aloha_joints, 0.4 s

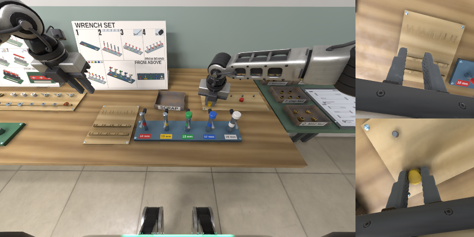R joints 92 27 -110 83 -101 68 -104, 549 -147 22, 24 -7 -97, -29 -96 0, 20. L joints 112 63 -108 104 -88 79 -141, 473 312 155, 21 -1 -98, -1 -100 0, 25. Torso joints 356. Base. Head 0 50. Camera 117 0 425, 64 0 -77, 0 -100 0
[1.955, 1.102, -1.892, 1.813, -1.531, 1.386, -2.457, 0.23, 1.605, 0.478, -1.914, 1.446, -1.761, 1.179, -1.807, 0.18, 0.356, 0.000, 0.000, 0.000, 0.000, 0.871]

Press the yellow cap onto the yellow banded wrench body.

[1.954, 1.103, -1.892, 1.814, -1.531, 1.386, -2.457, 0.23, 1.734, 0.441, -1.883, 1.592, -1.689, 1.292, -1.671, 0.00, 0.357, 0.000, 0.000, 0.000, 0.001, 0.871]
